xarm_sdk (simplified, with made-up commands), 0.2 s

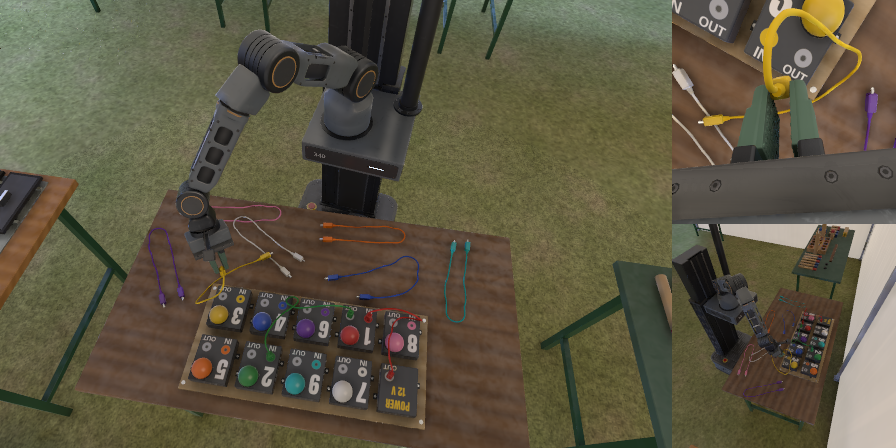R 589 -187 151, 36 29 -89, 71 -70 6, 13. Base. Camera 952 183 1058, -52 -11 -84, -27 96 3
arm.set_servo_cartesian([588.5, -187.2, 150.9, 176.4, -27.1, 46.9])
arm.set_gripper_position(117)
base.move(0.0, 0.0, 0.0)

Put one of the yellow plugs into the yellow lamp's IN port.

arm.set_servo_cartesian([604.2, -157.8, 111.5, 179.9, -29.9, 43.0])
arm.set_gripper_position(2)
